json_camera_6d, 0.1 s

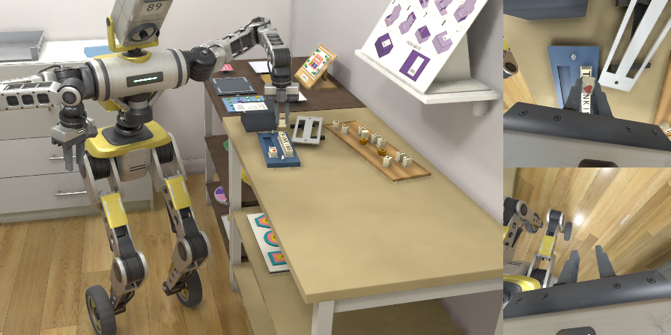R -480 -12 1575, -12 86 50, -49 38 -78, 30. L 102 -160 1931, 4 90 43, 99 1 -10, 19. Base. Camera 792, 1 -90 -44
{"right": {"position": [-0.480, -0.012, 1.575], "rotation": [0.861, 0.342, -0.377, -0.494, 0.381, -0.781], "gripper": 0.030}, "left": {"position": [0.102, -0.160, 1.931], "rotation": [0.095, -0.427, 0.899, 0.995, 0.005, -0.103], "gripper": 0.019}, "base": [0.000, 0.000, 0.000]}

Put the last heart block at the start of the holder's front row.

{"right": {"position": [-0.480, -0.012, 1.575], "rotation": [0.861, 0.342, -0.377, -0.494, 0.381, -0.781], "gripper": 0.030}, "left": {"position": [0.075, -0.155, 1.931], "rotation": [-0.022, -0.441, 0.897, 1.000, -0.008, 0.021], "gripper": 0.010}, "base": [0.000, 0.000, 0.000]}
